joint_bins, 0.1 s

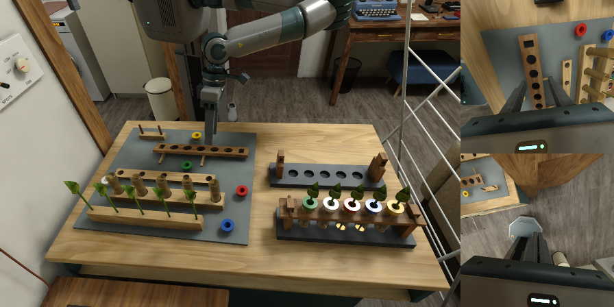R joints 127 38 -85 127 130 -93 92, 373 -141 1260, 0 0 -100, 0 -100 0, 2. L joints 97 78 -106 129 74 -71 -19, 491 407 963, 25 -4 -97, 92 31 22, 59. Torso joints 748. Base. Camera 998 744 1485, -62 -33 -71, -43 90 -5

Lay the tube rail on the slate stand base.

129 128 128 128 129 128 128 12 130 121 125 130 126 123 136 118 127 128 128 128
